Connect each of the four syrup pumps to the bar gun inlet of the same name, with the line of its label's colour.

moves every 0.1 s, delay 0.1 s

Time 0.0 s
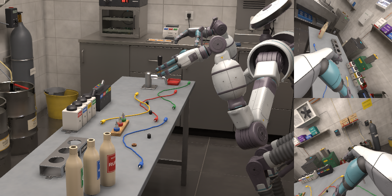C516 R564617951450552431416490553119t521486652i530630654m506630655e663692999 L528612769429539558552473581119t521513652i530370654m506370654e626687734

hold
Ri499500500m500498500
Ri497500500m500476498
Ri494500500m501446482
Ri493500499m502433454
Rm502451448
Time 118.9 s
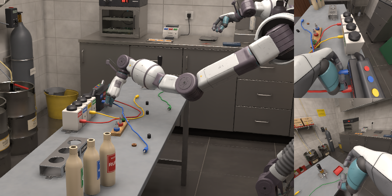C516 R610601964438577483474500597014t524534633i526582635m509554593e765573960 L447686849459584535503463593005t524461633i526424635m509446593e557644785

Lt500502500i500501500
Lt502491496i502509495m500500498
L500500501t503480491i504517489m500501496
Lt504474486i505524484
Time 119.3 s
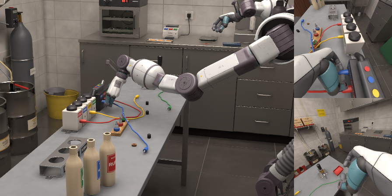C516 R610601964438577483474500597014t524534633i526582635m509554593e765573960 L447686849459584535503463593003t524460632i527428635m509446592e557644785

Lm500500496
Lt503474486i500524485m500500496
Li503525484m500500496
Lt505474485m500500496
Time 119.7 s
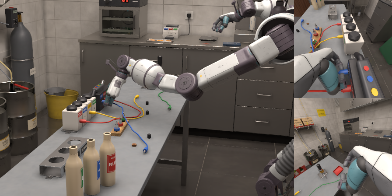C516 R610601964438577483474500597014t524534633i526582635m509554593e765573960 L446686850459584535503463593001t523458633i528428635m509446587e557644785

Lm500500496
hold
Lm500500496
hold
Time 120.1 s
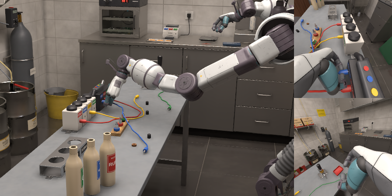C516 R610601964438577483474500597014t524534633i526582635m509554593e765573960 L446686849459584535503463593001t523459633i528428635m509446582e557644785

L500501500500500500500
L498501500m500498499
L496501501
L494501501500499500500
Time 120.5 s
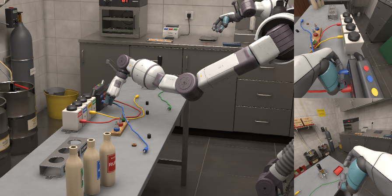C516 R610601964438577483474500597014t524534633i526582635m509554593e765573960 L446686850459584535503463593001t523458633i528428635m509445579e557644785

L492501502500498500500
L491501503500497500500
L491501503
hold
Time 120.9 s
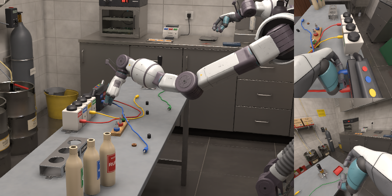C516 R610601964438577484474500597014t524534633i526582635m509554593e765573960 L445686850458584534501463593001t521458632i527428635m509444579e557642787

hold
hold
L495501501
L498501501
L500501500
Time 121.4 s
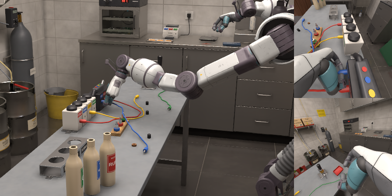C516 R610601964438577484474500597014t524534633i526582635m509554593e765573960 L445686850457584534501463593001t521458632i527428635m509444579e557643786

L502501500
L502501500
hold
hold
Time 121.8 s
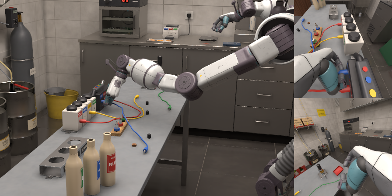C516 R610601964438577483474500597014t524534633i526582635m509554593e765573960 L446686850458584534501463593001t522458633i528428635m509444579e557643786

Lt503486494i502514493
Lt499500500i500501500
Lt500501500i500499500
hold
Lt500501499
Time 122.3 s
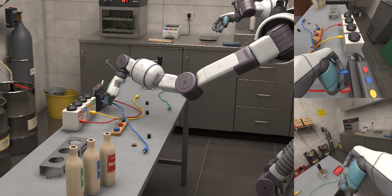C516 R610601964438577483474500597014t524534633i526582635m509554593e765573960 L446686850458584534501463593004t522460633i528426636m509444579e557643786

Li500499500
Lt500505500i499495500m500500501
Lt501508500i498490499m500501506
Lt502506500i498491499m500500507
Lt502502501i499496500m500500507
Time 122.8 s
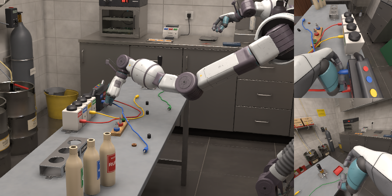C516 R610601964438577483474500597014t524534633i526582635m509554593e765573960 L446686850458584534501463593013t523466633i526419635m509445583e557643786

L500495498m500500507
L501486495m500501506
L503475494t500499500i500501500
L507466495m500500502
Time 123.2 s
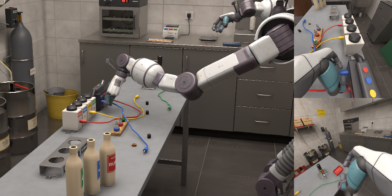C516 R610601964438577483474500597014t524534633i526582635m509554593e765573960 L446682849458584534501463593014t524466634i526417635m509446591e557643784

L510458497e494493490
L512452498e493490491
L512452498e493489494
L511459498e494491496
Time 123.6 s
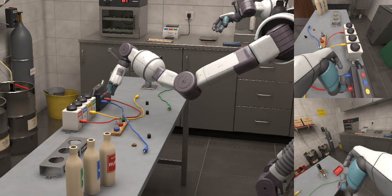C516 R610601964438577483474500597014t524534633i526582635m509554593e765573960 L451664847457584534501463593014t524466633i526418635m509445592e554640780

L508472499e496493498
L503486500
L500497500
hold
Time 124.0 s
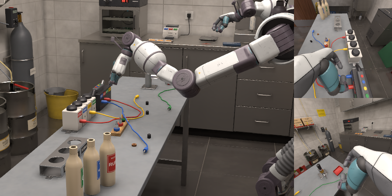C516 R610601964438577483474500597014t524534633i526582635m509554593e765573960 L454653847458584534501463593014t524466633i526418635m509445592e553638780

hold
hold
hold
B500502500
B500504500
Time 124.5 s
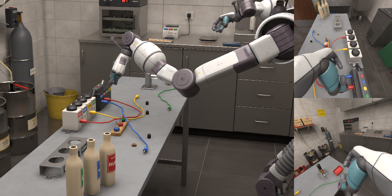C516 R610601964438577483474500597014t524534633i526582635m509554593e765573960 L453654846458584534501463593014t524466633i526418635m509445592e553638780

B499507500
B499510500
R500499499 B499512500
B498515500
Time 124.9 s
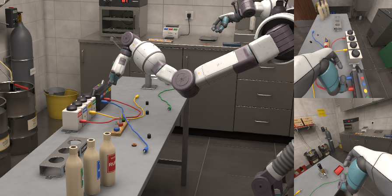C516 R609601961438577483474500597014t524534633i526582635m509554593e763573956 L452654844458584534501463593014t524466633i526418635m509445592e551638776

B498518500
B498520500
B498523500
B498525500
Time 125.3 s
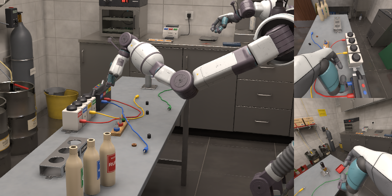C516 R606601954438577483474500597014t524534633i526582635m509554593e761573949 L450654836458584534501463593014t524466633i526418635m509445592e548638768

B497527500
B497529500
B497531499
B497533499
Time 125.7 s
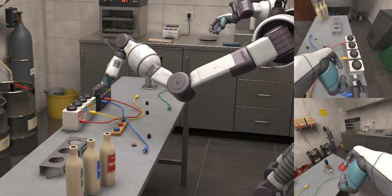C516 R602601943438577483474500597014t524534633i526582635m509554593e756573937 L445654825458584534501463593014t524466633i526418635m509445592e544638757

B497535500
B496536500
B496537500
B496539500
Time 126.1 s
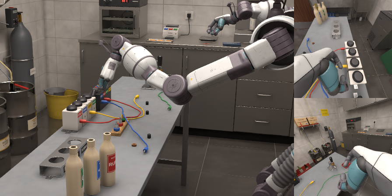C516 R597601928438577484474500597014t524534633i526582635m509554593e751573923 L440654811458584534501463593014t524466633i526418635m509445592e539638743

B496540500
B496540499
B496540499
B496540500
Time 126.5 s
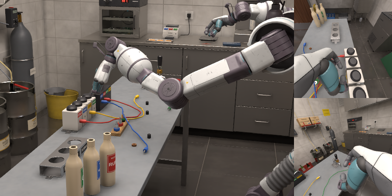C516 R591601912438577484474500597014t524534633i526582635m509554593e745573906 L434654796458584534501463593014t524466633i526418635m509445592e533638727

B496541500
B496541500
B496541500
B496540500
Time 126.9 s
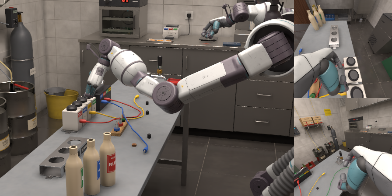C516 R585601896438577484474500597014t524534633i526582635m509554593e739573890 L428654779458584534501463593014t524466633i526418635m509445592e526638710

B497539500
B497538499
B496537499
B496536500
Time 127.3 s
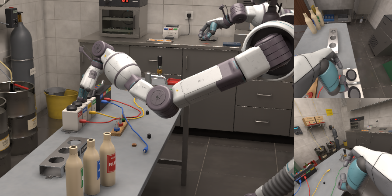C516 R579601881438577484474500597014t524534633i526582635m509554593e733573875 L422654764458584534501463593014t524466633i526418635m509445592e520638695

B497535500
B497533500
B497531500
B497529500
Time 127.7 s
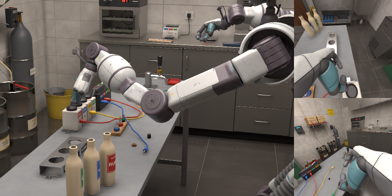C516 R574601867438577484474500597014t524534633i526582635m509554593e728573861 L417654750458584534501463593014t524466633i526418635m509445592e515638682

B497527500
B497525500
B498522500
B498520500
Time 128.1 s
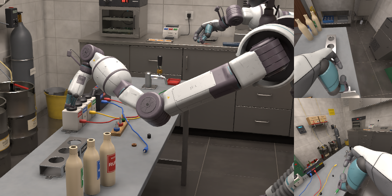C516 R570601856438577484474500597014t524534633i526582635m509554593e725573851 L413654740458584534501463593014t524466633i526418635m509445592e512638672

B499518500
B499515500
B499512499
B499509500
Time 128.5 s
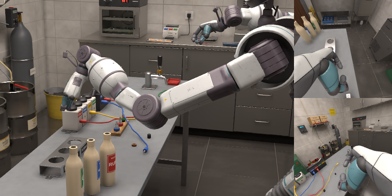C516 R567601850438577484474500597014t524534633i526582635m509554593e722573845 L410654733458584534501463593014t524466633i526418635m509445592e509638666

B499507500
hold
hold
hold
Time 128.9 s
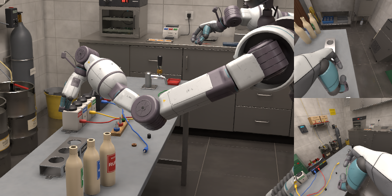C516 R566601847438577484474500597014t524534633i526582635m509554593e722573843 L409654731458584534501463593014t524466633i526418635m509445592e509638664

R489506490500498500500t501499500i500502500 L511497499499504502500
R477511476500495499500t500496500i499505500 L522495495499509504500
R467516466501493499500 L531493491498514505500
R463517462501493499500t500497500 L537491490498516506500e509520459
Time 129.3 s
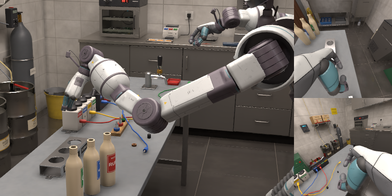C516 R561604842439577481470500595018t524532633i525585635m509554593e712576848 L416652730458583536511465593014t524466633i526418635m509445592e511644656

R462519460501492499500 L541490490498517506500e509517457
R463519461501492499500 L542490491498518506500e509515457
R465519461501492499500 L542490491497518506500e510512459
R465520459500492499500 L542490491497518506500e510509459
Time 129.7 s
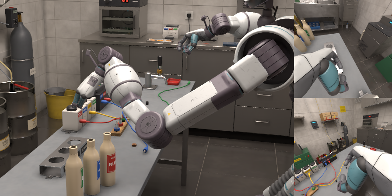C516 R545612824443578475459499591020t524530633i525587635m509554593e691585857 L433648727459580544537471588014t524466633i526418635m509445592e515650638

R466520458500492499500 L541489490498518506500e509505459
R467522458501492499500 L539490489498518506500
R468521458501492500500e450520505 L536489488498518506500
R469522458501492500500 L534488487498518506500
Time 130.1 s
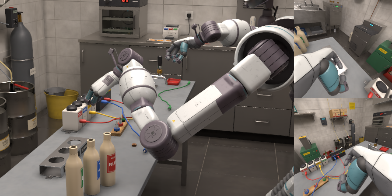C516 R531621806448580470448499586020t524530633i525587635m509554593e669595860 L450643723463578550560479577014t524466633i526418635m509445592e519652621

R471522457501491499500 L530487485498518506500
R473523455500491499500 L527486483498518507500e509489453
R475524455500492499500 L524485481498519507500e510484450
R477525454501492499500 L522484478498518506500e511481449
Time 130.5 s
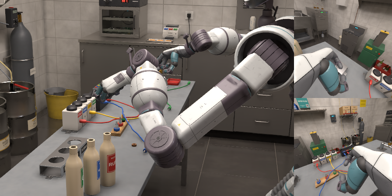C516 R519631787453580464438499578020t524530633i525587635m509554593e648604858 L463638717468577555580490559014t524466633i526418635m509445592e523648602

R479526453501492499500e456521489 L521480471498513504500e512479450
R481527453501492499500e459521488 L520475464499509503500e513475451
R485527453501492500500e462521486 L516472459500506502500e515470449
R488528452501491500500e465523485 L510471455500504501500
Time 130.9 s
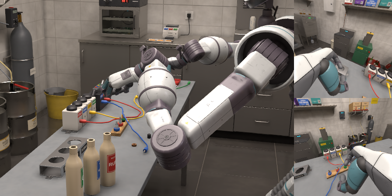C516 R511642767459582460429499570020t524530633i525587635m509554593e630613852 L472629704473577558589497545014t524466633i526418635m509445592e529638581

R491528452500491499500e468523483 L502470453500503500500
R493529453500492499500e470523482 L497471453500503500500
R495526456501493499500e473521482 L494474457500503500500
R496525460501494499500e475519483 L493477461
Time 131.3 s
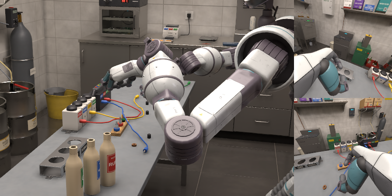C516 R508655746465583456421499561020t524530633i525587635m509554593e617623845 L473616685475577559591498541014t524466633i526418635m509445592e539619559

R496521465500494500500e479516484 L493478465500502501500e526461465
R497521469500494499500e483515486 L494481470e523487478
R497519472500494499500e484513486 L495483473500502501500e518515492
R496520473500494500500e485513486 L494484473e516525499
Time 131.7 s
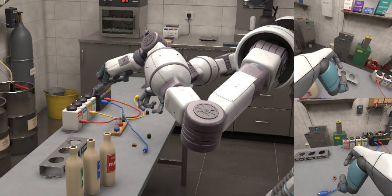C516 R507664732470583454416500554020t524530633i525587635m509554593e609629838 L471607671476577560592499538014t524466633i526418635m509445592e549612549

R496531472500495500500e488519483 L494485473500501500500e514522499
R497540473501496500500e491524481 L495485475499501501500
R499544481e498525484 L497492485
R500539492e504521490 L499497495500500500500
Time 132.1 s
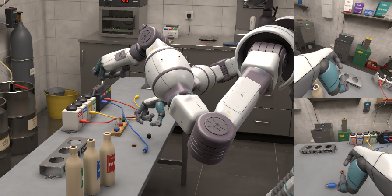C516 R506678720474584452412500547020t524530633i525587635m509554593e605638831 L469601660477577560593500537014t524466633i526418635m509445592e554619549

R500523499
hold
R499499501
R500500500
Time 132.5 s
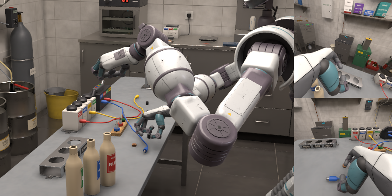C516 R506686719474584452412500548020t524530633i525587635m509554593e606641830 L469601660477577560593500536014t524466633i526418635m509445592e553619549

hold
hold
R499503493500494500500
R499507485500488500500
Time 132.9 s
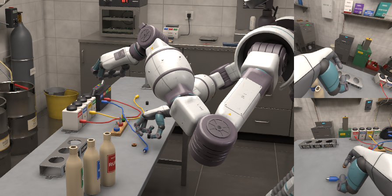C516 R506686719474584452412500547020t524530633i525587635m509554593e606641830 L469601660477577560593500537014t524466633i526418635m509445592e553620549

R498510481500485500500
R498510481499484500500e490490500
R498512485499488500500e491493499
R499512490500494500500e495500496
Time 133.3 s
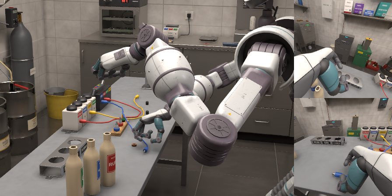C516 R506690711485584448404500527020t524530633i525587635m509554593e602638829 L469601660477577560593500537014t524466633i526418635m509445592e553619549

R500515493e499507494
R500514495
R500510498
hold
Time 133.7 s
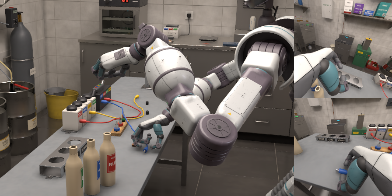C516 R506696708487584447403500524020t524530633i525587635m509554593e602641827 L469601660477577560593500537014t524466633i526418635m509445592e554619549

hold
hold
Rt500503500i500496500
Rt500505500i501495500
Ri501495500
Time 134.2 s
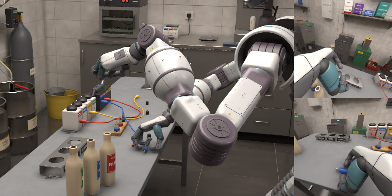C516 R506696708487584447403500524016t524533633i525584635m509554593e602641827 L469601660477577560593500537014t524466633i526418635m509445592e554619549

Ri501495500
Ri500495500
Rt500501500i500496500
Rt500502500
